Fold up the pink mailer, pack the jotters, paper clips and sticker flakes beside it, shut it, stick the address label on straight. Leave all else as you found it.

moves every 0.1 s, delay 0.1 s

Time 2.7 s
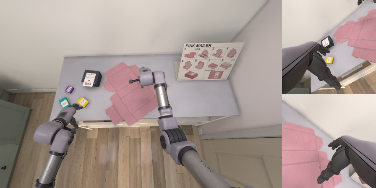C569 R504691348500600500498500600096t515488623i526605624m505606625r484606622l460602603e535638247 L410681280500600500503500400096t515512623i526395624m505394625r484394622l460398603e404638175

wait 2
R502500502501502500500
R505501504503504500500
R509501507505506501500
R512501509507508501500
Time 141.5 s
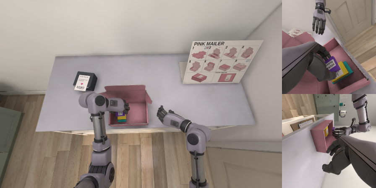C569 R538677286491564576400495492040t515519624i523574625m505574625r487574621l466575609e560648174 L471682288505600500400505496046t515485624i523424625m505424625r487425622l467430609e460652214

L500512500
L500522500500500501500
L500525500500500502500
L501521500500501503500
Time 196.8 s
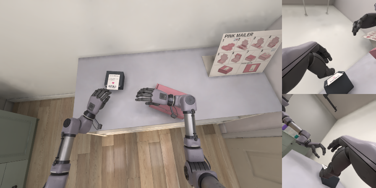C569 R504666300420559512442419509071t515504625i524590626m505589625r486588621l465580610e561653215 L453676314546546576476589461026t515474625i522433625m505433625r487433622l467431609e419649196

Rt500511500i499490500m500489500r501490500l502490500 L501530522504500498500
Rt500510500i499490500m500489500r501489500l502490500 L501521521502500498500
Rt500510500i499489500m500489500r501489500l502491500 L500512520
Rt500510500i499489500m500489500r501489500l501495500 L500506520
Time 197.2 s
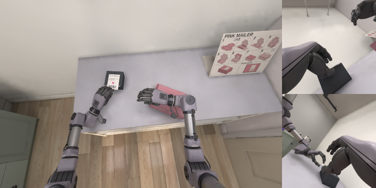C569 R504666300420559512442419509044t515517625i523577626m505575625r487575621l468567610e561653215 L454686323547540578479592465026t515474625i522433625m505433625r487433622l467431609e424650210

Rt500510500i499489500m500489500r501489500l501497500 L501503519
Rt500511500m500495500r500496500 L501501513
Rt500504500i499494500m500495500r500496500
Rt500504500
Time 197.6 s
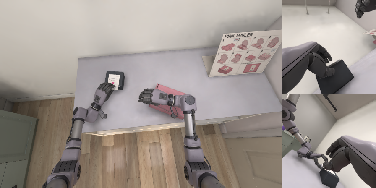C569 R504666300420559512442419509020t515529625i522564626m505564626r488564621l469563610e561653215 L454688330547541578479591465026t515474625i522433625m505433625r487433622l467431609e425649216

Rt500508498i499493498m500496499
Rt500502500i500499500m500499500
Ri500501500
hold
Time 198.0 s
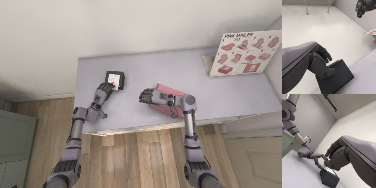C569 R504666300420559512442419509013t515533624i522560626m505561625r488562621l469563610e561653216 L454688329547541578479591465026t515474625i522433625m505433625r487433622l467431609e425649216

R501499500t500499500
hold
hold
hold
Lt500498500i500502500m500502500r500502500l500502500
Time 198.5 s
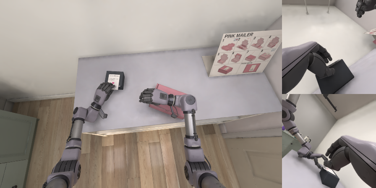C569 R505666300420559512442419509014t515532624i522561625m505561626r488562621l469563610e562653216 L454688329547541578479591465026t515474625i522433625m505433625r487433622l467431609e425649216

Lt500494500i500505500m500505500r500506500l501505500
Lm500505500l501505500
Lt500495500i500505500m500505500r501506500l501505500
Lt500495500i500505500m500505500r501506500l501505500
Lt500495500i500505500m500505500r501506500l501506500
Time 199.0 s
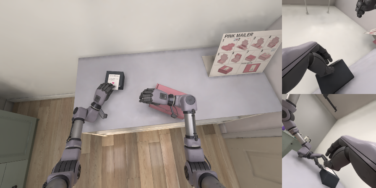C569 R505666300420559512442419509014t515532624i522561625m505561626r488562621l469563610e562653216 L454688329547541578479591465015t515468625i522438625m505438625r488439622l469437610e425649216

Lt500495500i499506500m500506500r501506500l501506500
Lt500495500i499506500m500506500r501506500l501506500
Lt500495500i499506500m500506500l501506500
Lm500501500
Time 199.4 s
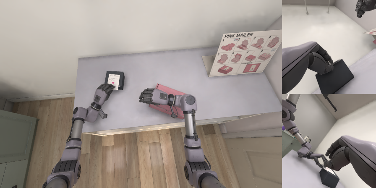C569 R505666300420559512442419509014t515532624i522561625m505561626r488562621l469563610e562653216 L454688329547541578479591465001t515462625i521445626m505445626r489447622l470445610e425649216

Lt501493497i500504498m500502498r500503499l501504500
Lt502487494i500506496m500504497r500504498
Lt502483493i499509496m500505497
L500501499500500500500t502485494
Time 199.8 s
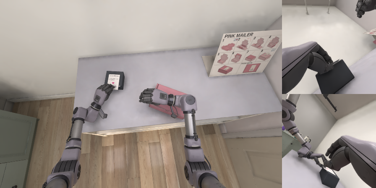C569 R505666300420559512442419509014t515532624i522561625m505561626r488562621l469563610e562653215 L454687329547541578479591465000t515459624i521446625m505446625r489448622l471449610e425649216

Lt501486495i499510496
hold
hold
hold
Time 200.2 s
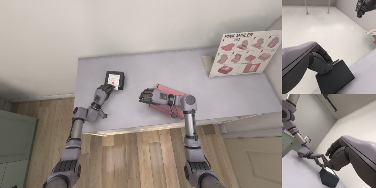C569 R505666300420559512442419509014t515532624i522561625m505561626r488562621l469563610e562653215 L454687330547540578479591465000t515458624i521446625m505446625r489448622l471450610e425649216

hold
hold
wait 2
L499500498
L499496497500500500500
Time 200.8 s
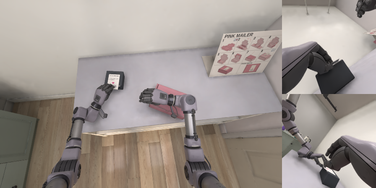C569 R505666300420559512442419508014t515532624i522561625m505561626r488562621l469563610e562653215 L454687330547540578479592465000t515458624i521446625m505446625r489448622l471450610e425649216

L499490495501501499500
L498484490504501498500
L498478487507501496500
L499474481510500494500t502489495
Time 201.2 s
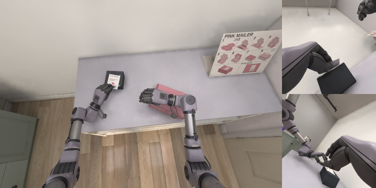C569 R505666300420559512442419509014t515532624i522561625m505561626r488562621l469563610e562653216 L454682327549537579481593469000t515457623i521447625m505446625r489451621l471450610e423649212

L503472474511500493500
L515478468508499493500
L529484465505497494500
L538490465502496495500
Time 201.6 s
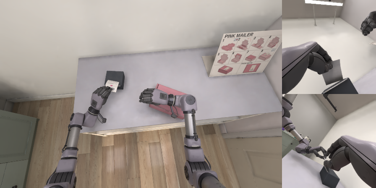C569 R505666300420559512442419509014t515532624i522561625m505561626r488562621l469563610e562653216 L458672316550522583490597480000t515457623i521447625m505446625r489451621l471450610e425651199

L541493464500496496500
L541493464499497496500
L541494465499497496500
L537494470500497496500
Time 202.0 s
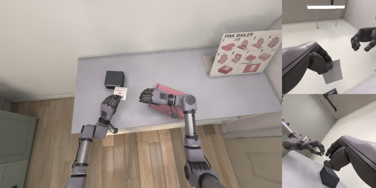C569 R505666300420559512442419509014t515532624i522561625m505561626r488562621l469563610e562653216 L474668301547520586497598479000t515457623i521447625m505446625r489451621l471450610e439651182

R500500501 L532495474500497497500
L518497485
L505499495
hold
